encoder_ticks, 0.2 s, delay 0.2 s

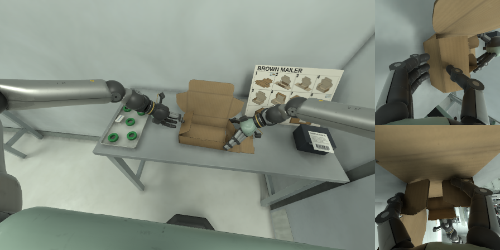R joints 88 48 -115 90 -31 30 -36, 561 -137 33, 0 70 -71, -100 5 4, 126, tips 0 -78 140, 23 35 147, 0 85 141, -23 94 136. L joints 95 52 -117 105 -25 11 -137, 575 111 80, 23 -65 -72, -28 -75 59, 33, tips 0 27 145, 23 -24 146, 0 -24 147, -23 -24 147. Torso joints 696. Base. Camera 129 9 617, 62 7 -78, 12 -99 0
3053,2600,740,3077,1698,2393,1642,126,0,-78,140,23,35,147,0,85,141,-23,94,136,3127,2638,722,3239,1759,2174,492,33,0,27,145,23,-24,146,0,-24,147,-23,-24,147,696,0,0,2048

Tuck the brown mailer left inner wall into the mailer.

3047,2601,738,3079,1705,2384,1638,126,0,-77,141,23,37,147,0,84,141,-24,91,138,3119,2622,730,3243,1769,2152,499,33,0,26,145,23,-24,146,0,-24,147,-23,-24,146,696,0,0,2048
